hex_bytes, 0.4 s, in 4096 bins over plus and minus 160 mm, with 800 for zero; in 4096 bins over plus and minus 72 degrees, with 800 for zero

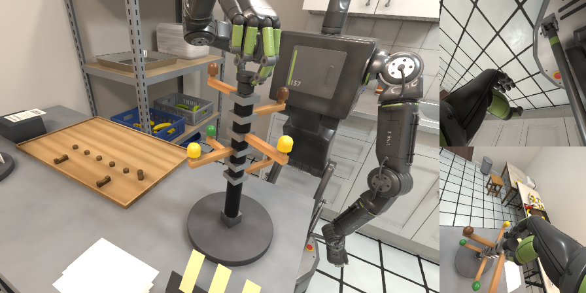R 59 87 396, 0 100 -1, 50 -1 -86, 30, tips 15 22 124, 24 65 125, 6 70 125, -10 40 64, -21 39 57. L 572 866 621, 57 49 65, -2 -79 61, 50, tips 15 -14 125, 21 -79 126, 4 -80 125, -12 -80 122, -28 -82 109. Base. Camera 1327, 4 51 86, 100 -7 0

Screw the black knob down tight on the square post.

8097FE7F880D7F6C8FDA48148537E37FE7D47F77F67D27EE8017FF7CC8048017DD8008008008008008007B9800800800800800800800800800800800800800800800800800800
